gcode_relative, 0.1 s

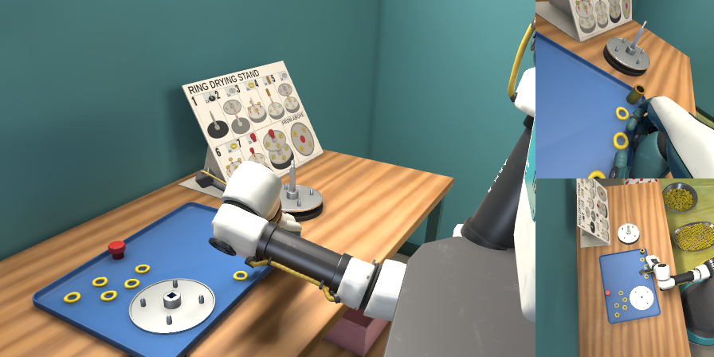R 439 -311 20, 17 -3 -98, -14 -99 0, 18, tips 17 24 106, 17 70 107, 6 43 74, -10 40 66, -21 39 60. Base. Camera 137 380 502, 36 -85 -39, -92 -39 0

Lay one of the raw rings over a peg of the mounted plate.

G91 G1 X0.2 Y-1.3 Z-4.8 A0.0 B0.0 C0.0 S18.1
